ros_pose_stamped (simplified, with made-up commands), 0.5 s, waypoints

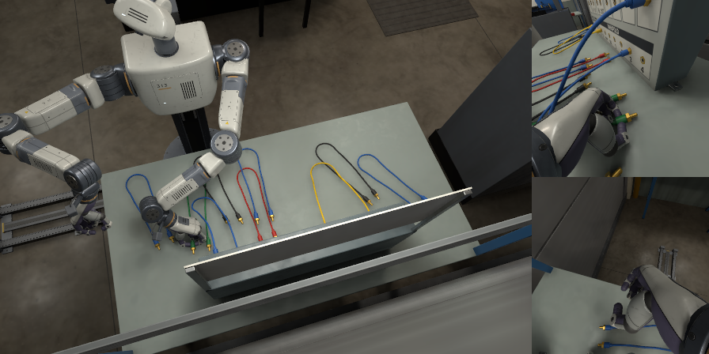R 571 -319 216, 47 34 -81, -5 -91 -41, 14, tips 17 26 106, 17 68 108, 6 44 74, -10 40 66, -21 39 59. L 629 -80 -3, 45 -4 -89, -10 -100 0, 2, tips 18 -33 106, 18 -57 108, 6 -44 68, -10 -41 60, -21 -41 55. Base. Camera 981 57 1350, -37 13 -92, 27 96 2
right_pose: {position: {x: 0.5707, y: -0.3192, z: 0.2158}, orientation: {x: -0.949, y: 0.076, z: -0.234, w: 0.196}}
right_gripper: {position: 0.0145}
right_thumb: {thumb_x: 0.0173, thumb_y: 0.0263, thumb_z: 0.1063}
right_index: {index_x: 0.0171, index_y: 0.0681, index_z: 0.1075}
right_middle: {middle_x: 0.0061, middle_y: 0.0435, middle_z: 0.0739}
right_ring: {ring_x: -0.0099, ring_y: 0.0403, ring_z: 0.0663}
right_little: {little_x: -0.0210, little_y: 0.0395, little_z: 0.0595}
left_pose: {position: {x: 0.6286, y: -0.0798, z: -0.0033}, orientation: {x: 0.971, y: -0.048, z: 0.234, w: 0.010}}
left_gripper: {position: 0.0020}
left_thumb: {thumb_x: 0.0184, thumb_y: -0.0331, thumb_z: 0.1063}
left_index: {index_x: 0.0185, index_y: -0.0566, index_z: 0.1082}
left_middle: {middle_x: 0.0065, middle_y: -0.0436, middle_z: 0.0678}
left_ring: {ring_x: -0.0098, ring_y: -0.0406, ring_z: 0.0601}
left_little: {little_x: -0.0208, little_y: -0.0406, little_z: 0.0545}
base: {forward: 0.0000, left: 0.0000, turn_left: 0.000}

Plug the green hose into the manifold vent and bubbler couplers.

right_pose: {position: {x: 0.5711, y: -0.3190, z: 0.2156}, orientation: {x: -0.949, y: 0.076, z: -0.234, w: 0.196}}
right_gripper: {position: 0.0149}
right_thumb: {thumb_x: 0.0172, thumb_y: 0.0257, thumb_z: 0.1065}
right_index: {index_x: 0.0170, index_y: 0.0678, index_z: 0.1074}
right_middle: {middle_x: 0.0060, middle_y: 0.0435, middle_z: 0.0740}
right_ring: {ring_x: -0.0099, ring_y: 0.0404, ring_z: 0.0666}
right_little: {little_x: -0.0211, little_y: 0.0395, little_z: 0.0593}
left_pose: {position: {x: 0.6135, y: -0.0669, z: 0.0926}, orientation: {x: 0.962, y: -0.042, z: 0.268, w: 0.037}}
left_gripper: {position: 0.0000}
left_thumb: {thumb_x: 0.0182, thumb_y: -0.0418, thumb_z: 0.1009}
left_index: {index_x: 0.0213, index_y: -0.0419, index_z: 0.0997}
left_middle: {middle_x: 0.0065, middle_y: -0.0436, middle_z: 0.0639}
left_ring: {ring_x: -0.0097, ring_y: -0.0416, ring_z: 0.0560}
left_little: {little_x: -0.0213, little_y: -0.0416, little_z: 0.0509}
base: {forward: 0.0000, left: 0.0001, turn_left: 0.000}
